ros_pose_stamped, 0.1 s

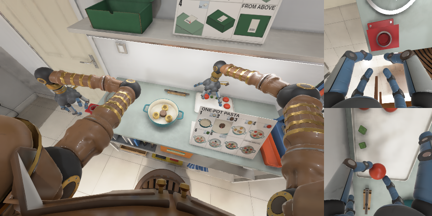R 823 -267 80, 0 -1 -100, -72 70 0, 50, tips 0 -35 179, 138 0 164, 0 34 179, -137 0 164. L 476 648 170, 0 0 -100, 50 -87 0, 54, tips 0 37 179, 36 0 179, 0 -36 179, -36 0 179. Base. Camera 111 11 818, 58 9 -81, 15 -99 0
right_pose: {position: {x: 0.8227, y: -0.2666, z: 0.0801}, orientation: {x: 0.389, y: -0.921, z: 0.002, w: 0.002}}
right_gripper: {position: 0.0497}
right_thumb: {thumb_x: 0.0000, thumb_y: -0.0353, thumb_z: 0.1790}
right_index: {index_x: 0.1377, index_y: -0.0002, index_z: 0.1643}
right_middle: {middle_x: 0.0001, middle_y: 0.0340, middle_z: 0.1791}
right_ring: {ring_x: -0.1372, ring_y: 0.0001, ring_z: 0.1643}
left_pose: {position: {x: 0.4756, y: 0.6481, z: 0.1704}, orientation: {x: -0.966, y: -0.259, z: 0.001, w: 0.000}}
left_gripper: {position: 0.0538}
left_thumb: {thumb_x: 0.0000, thumb_y: 0.0369, thumb_z: 0.1787}
left_index: {index_x: 0.0363, index_y: 0.0000, index_z: 0.1787}
left_middle: {middle_x: 0.0000, middle_y: -0.0365, middle_z: 0.1787}
left_ring: {ring_x: -0.0365, ring_y: 0.0000, ring_z: 0.1787}
base: {forward: 0.0000, left: 0.0000, turn_left: 0.000}

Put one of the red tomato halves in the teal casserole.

right_pose: {position: {x: 0.8199, y: -0.2592, z: 0.0820}, orientation: {x: 0.389, y: -0.921, z: 0.002, w: 0.002}}
right_gripper: {position: 0.0346}
right_thumb: {thumb_x: 0.0000, thumb_y: -0.0332, thumb_z: 0.1775}
right_index: {index_x: 0.1373, index_y: -0.0002, index_z: 0.1645}
right_middle: {middle_x: 0.0001, middle_y: 0.0318, middle_z: 0.1783}
right_ring: {ring_x: -0.1368, ring_y: 0.0001, ring_z: 0.1646}
left_pose: {position: {x: 0.4753, y: 0.6481, z: 0.1705}, orientation: {x: -0.966, y: -0.259, z: 0.001, w: 0.001}}
left_gripper: {position: 0.0542}
left_thumb: {thumb_x: 0.0000, thumb_y: 0.0369, thumb_z: 0.1784}
left_index: {index_x: 0.0366, index_y: 0.0000, index_z: 0.1784}
left_middle: {middle_x: 0.0000, middle_y: -0.0368, middle_z: 0.1784}
left_ring: {ring_x: -0.0368, ring_y: 0.0000, ring_z: 0.1783}
base: {forward: -0.0001, left: 0.0001, turn_left: 0.000}
